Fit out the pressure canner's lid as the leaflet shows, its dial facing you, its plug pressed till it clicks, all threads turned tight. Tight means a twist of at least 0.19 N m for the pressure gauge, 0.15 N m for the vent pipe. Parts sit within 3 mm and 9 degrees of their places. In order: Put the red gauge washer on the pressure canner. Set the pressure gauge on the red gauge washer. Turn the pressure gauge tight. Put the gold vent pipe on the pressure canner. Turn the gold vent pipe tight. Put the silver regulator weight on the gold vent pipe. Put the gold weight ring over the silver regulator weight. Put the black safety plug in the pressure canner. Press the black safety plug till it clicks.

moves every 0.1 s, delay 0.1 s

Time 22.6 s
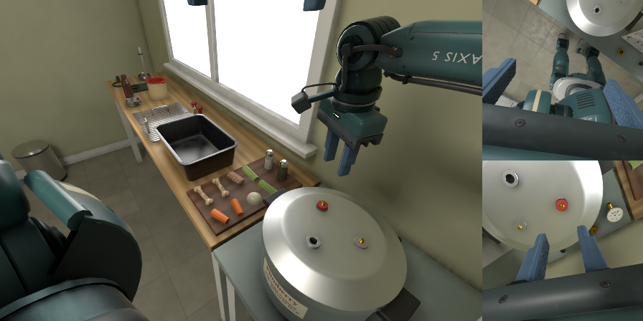C538 R545572334508600502473500596037e575512265 L500504308500600500582500443110e431480303 E535538

hold
B501499496
B503499484
B506499468
B509499453
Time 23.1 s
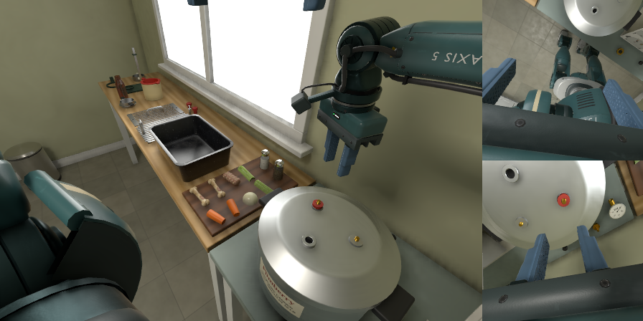C538 R545572334508600502473500596037e574512266 L500504308500600500582500443110e430480303 E535538

B511498441
B512498435
B512498434
R500500500 B511498437
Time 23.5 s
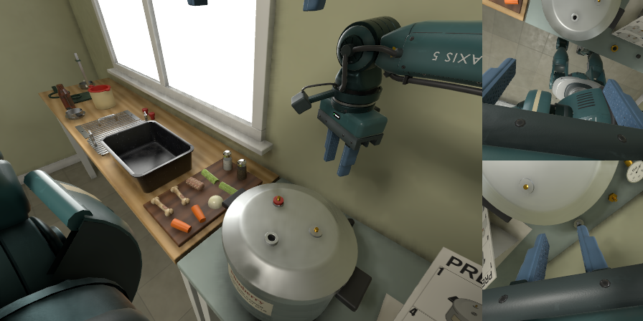C538 R545572334508600502473500596037e575512265 L500504308500600500582500443110e431480303 E535538

B510498446
B508498458
B505499474
B501500490
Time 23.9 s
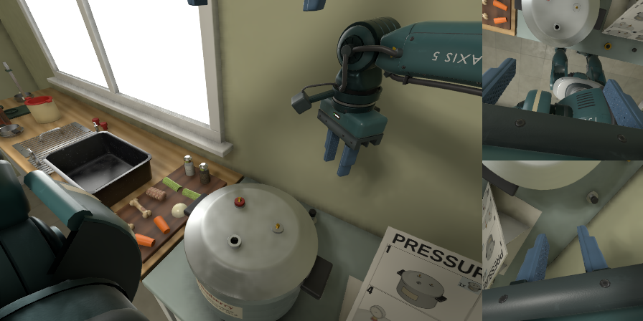C538 R545573334507600502473500596037e574512265 L500504308500600500582500443110e431480303 E535538

hold
hold
hold
hold
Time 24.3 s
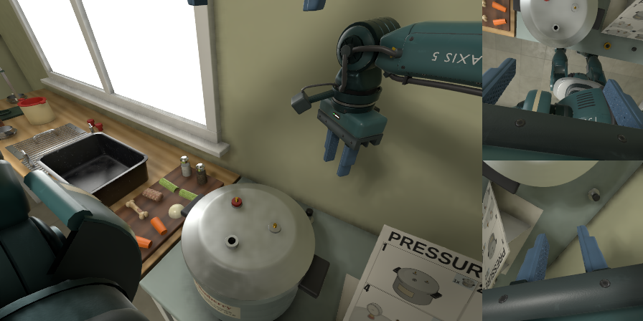C538 R545572334508600502473500596037e575512266 L500504308500600500582500443110e431480304 E535538

hold
hold
L500509507501492500472e498506509
L500519515501483499500e496514518
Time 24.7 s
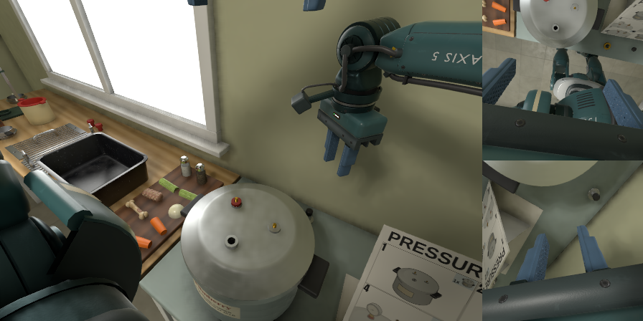C538 R545572334508600502473500596037e575512266 L500505309500600500583500444110e431480303 E535538

L500528524501474498500e493517519
L499535530502466498500e491518518
L499540533502462498500e490519517
L500542534502461497500e491522519
